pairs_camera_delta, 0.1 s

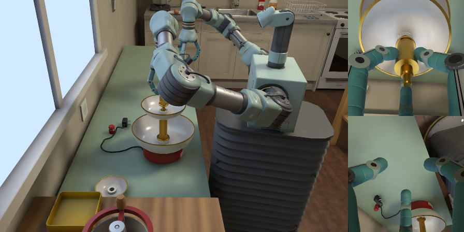R 66 -295 1456, -3 87 50, 58 42 -70, 59, tips 0 -38 146, 32 19 146, -33 19 146. L -37 -92 1058, -2 87 49, 61 40 -69, 26, tips 0 21 146, 18 -10 146, -18 -10 146. Base. Camera 733, 3 -87 -50

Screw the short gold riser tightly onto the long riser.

R: position x=+0 y=+0 z=+0 grip=-1 thumb thumb_x=+0 thumb_y=+0 thumb_z=+0 index index_x=+0 index_y=+0 index_z=+0 middle middle_x=+0 middle_y=+0 middle_z=+0 | L: position x=-1 y=+1 z=+1 rotation rx=+0.0 ry=+0.2 rz=-0.2 grip=-15 thumb thumb_x=+0 thumb_y=-14 thumb_z=-7 index index_x=-17 index_y=+11 index_z=-9 middle middle_x=+18 middle_y=+10 middle_z=-10 | base forward=+0 left=+0 turn_left=+0.0
